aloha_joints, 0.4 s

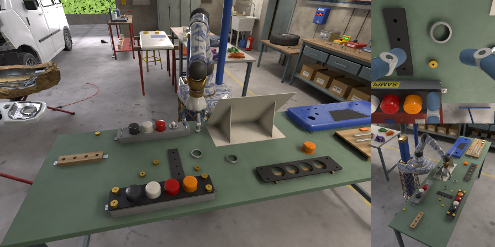R joints 33 27 16 96 -9 57 -74, 509 -171 189, 2 -1 -100, 50 87 0, 71, tips 0 -44 146, 37 22 146, -38 22 147. Torso joints 585. Base. Camera 1221 -364 700, -81 17 -57, 20 98 1
[0.576, 0.473, 0.284, 1.673, -0.159, 0.997, -1.285, 0.50, 0.000, -0.044, 0.146, 0.037, 0.022, 0.146, -0.038, 0.022, 0.147, 0.585, 0.000, 0.000, 0.000]

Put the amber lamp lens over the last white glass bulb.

[0.381, 0.531, 0.301, 1.583, -0.185, 1.031, -1.074, 0.50, 0.000, -0.044, 0.146, 0.038, 0.022, 0.146, -0.038, 0.022, 0.147, 0.585, 0.000, 0.000, 0.000]
